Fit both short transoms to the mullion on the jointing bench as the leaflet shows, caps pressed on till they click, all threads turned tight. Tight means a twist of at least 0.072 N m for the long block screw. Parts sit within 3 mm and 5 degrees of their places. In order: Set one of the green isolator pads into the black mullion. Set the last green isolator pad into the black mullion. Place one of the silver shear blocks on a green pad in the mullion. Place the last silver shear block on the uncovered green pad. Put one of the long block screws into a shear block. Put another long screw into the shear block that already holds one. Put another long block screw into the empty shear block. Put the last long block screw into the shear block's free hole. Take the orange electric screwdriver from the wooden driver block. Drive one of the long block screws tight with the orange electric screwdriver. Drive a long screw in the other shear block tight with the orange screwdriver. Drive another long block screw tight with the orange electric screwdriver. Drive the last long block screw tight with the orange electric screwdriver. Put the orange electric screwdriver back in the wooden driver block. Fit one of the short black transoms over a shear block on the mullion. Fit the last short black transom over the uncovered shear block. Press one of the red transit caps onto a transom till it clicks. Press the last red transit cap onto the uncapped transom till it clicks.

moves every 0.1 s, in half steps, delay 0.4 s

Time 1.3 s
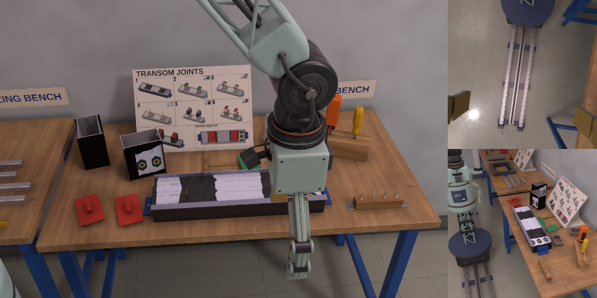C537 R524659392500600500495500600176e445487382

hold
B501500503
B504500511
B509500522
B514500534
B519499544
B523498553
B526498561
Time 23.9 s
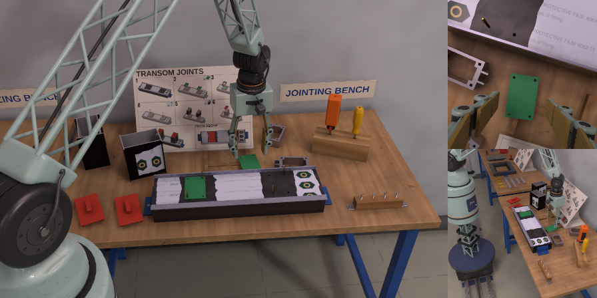C537 R515727546500600500402500479088e483540496

R500540500
R500546498
R500538498
R500522500
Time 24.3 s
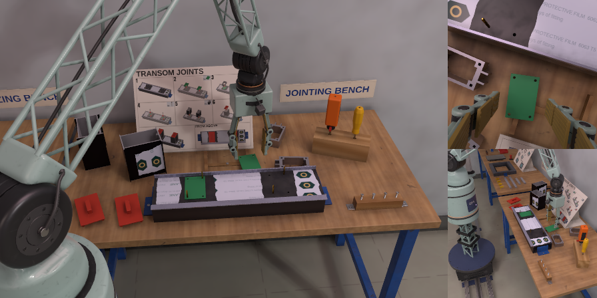C537 R516728546500600500402500479086e484541496

R500508500
hold
R500500500
R500500500500500500477
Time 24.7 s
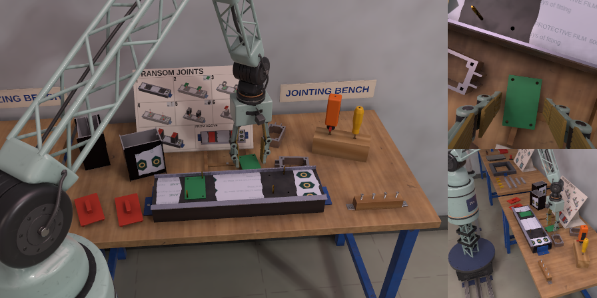C537 R515736546500600499402499479080e486548499

hold
hold
hold
hold
hold
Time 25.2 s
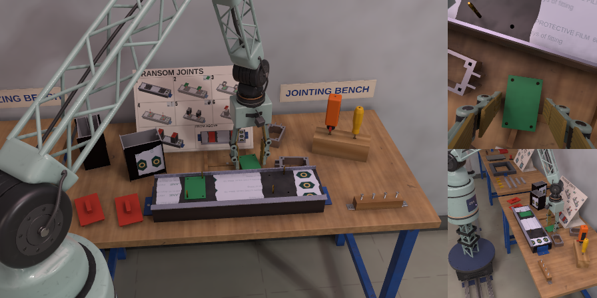C537 R515738546500600500402500479080e486549500

hold
R500500500500500500493
R500500500502500500504
hold
R500500500500500500500
hold
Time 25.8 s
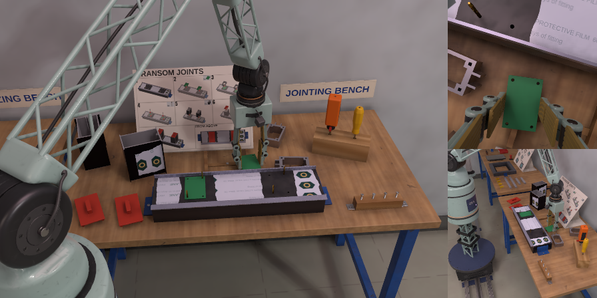C537 R515738546500600500402500479063e486549500

hold
R500484500
R500462500
R502432493500504500500
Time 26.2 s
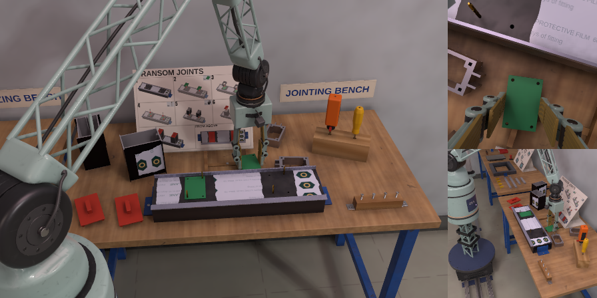C537 R515738546500600500402500479063e486548499

R508416483498508500500
R518414466499508502500
R531426451499508502500
R540454430499508502500
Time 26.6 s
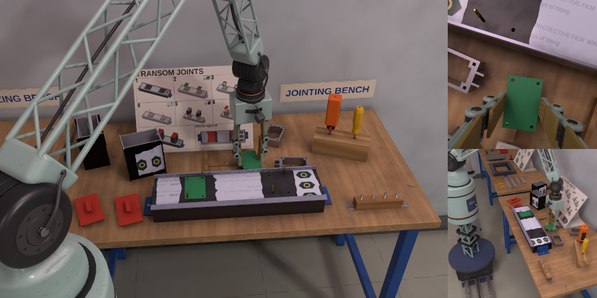C537 R516732546500600500402500479063e485546498

R547476420498508500500
R552490412498508500500
R550492413496508501500
R544500421496508499500
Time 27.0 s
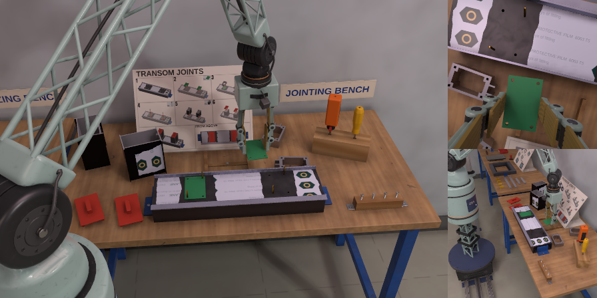C537 R520715538500600501401500486063e484531488

R537508435496508499500
R524514459
R513516478498502499500
R504512493
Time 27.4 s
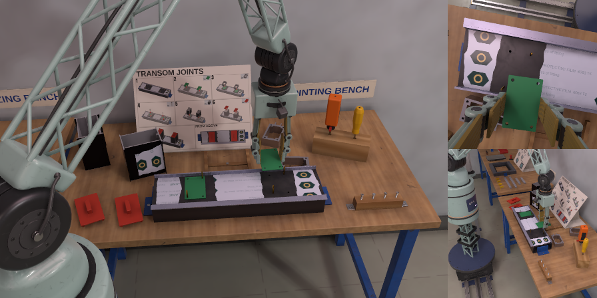C537 R532713517499600501400499492063e494525474

hold
hold
hold
hold
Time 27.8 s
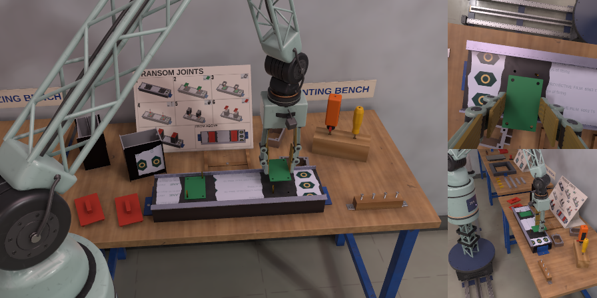C537 R536716511499600500400499495063e498526471

hold
R499502496
R500502492
R501502489
R501502489
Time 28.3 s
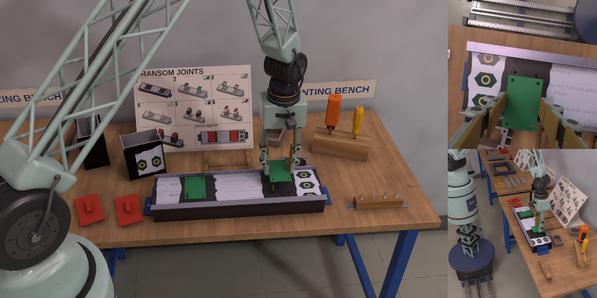C537 R536715511500600500400500495063e498526472

R501504489
R500506492
R501508496
R500510500
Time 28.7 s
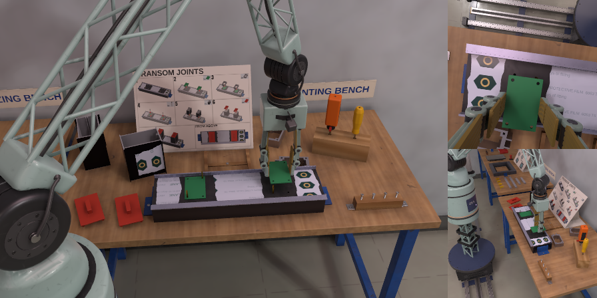C537 R536716509500600500400500495063e498526471

R500512500
R500512500
R500512500
R500510500
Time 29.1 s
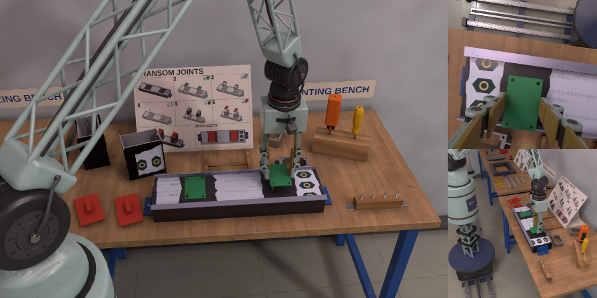C537 R536718508500600500400500495063e499527471

R500510500
R500510500
R500512500
R500512500
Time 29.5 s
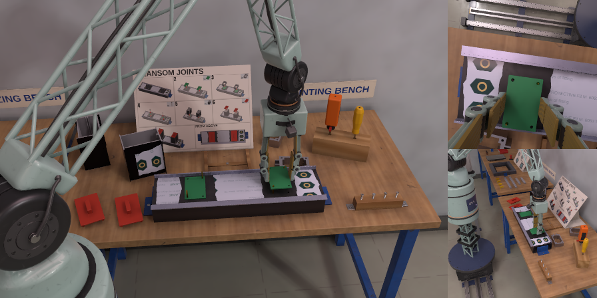C537 R536720508500600500400500495063e500529472

R500512500
R500512500
R500510500
R500508500
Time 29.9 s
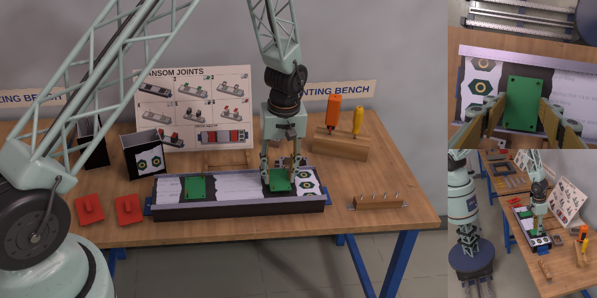C537 R536723508500600500400500495063e501531473

R500506500
hold
hold
R500502500500500500519
